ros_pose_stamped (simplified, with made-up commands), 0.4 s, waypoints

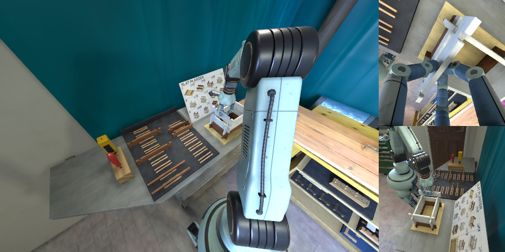R 380 -335 188, 1 0 -100, 2 -100 0, 3, tips 0 -14 144, 4 5 143, -6 5 143. Base. Head -36 47. Camera 36 163 691, 55 -40 -73, -59 -81 0
pose: {position: {x: 0.3802, y: -0.3351, z: 0.1882}, orientation: {x: 1.000, y: 0.010, z: 0.007, w: 0.002}}
gripper: {position: 0.0025}
thumb: {thumb_x: 0.0000, thumb_y: -0.0143, thumb_z: 0.1442}
index: {index_x: 0.0042, index_y: 0.0046, index_z: 0.1430}
middle: {middle_x: -0.0057, middle_y: 0.0045, middle_z: 0.1428}
base: {forward: 0.0000, left: 0.0000, turn_left: 0.000}
head: {pan: -0.629, tilt: 0.821}

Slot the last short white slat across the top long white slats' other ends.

pose: {position: {x: 0.3803, y: -0.3352, z: 0.1622}, orientation: {x: 1.000, y: 0.010, z: 0.007, w: 0.002}}
gripper: {position: 0.0266}
thumb: {thumb_x: 0.0000, thumb_y: 0.0112, thumb_z: 0.1272}
index: {index_x: -0.0230, index_y: -0.0133, index_z: 0.1154}
middle: {middle_x: 0.0218, middle_y: -0.0127, middle_z: 0.1163}
base: {forward: -0.0002, left: 0.0001, turn_left: 0.000}
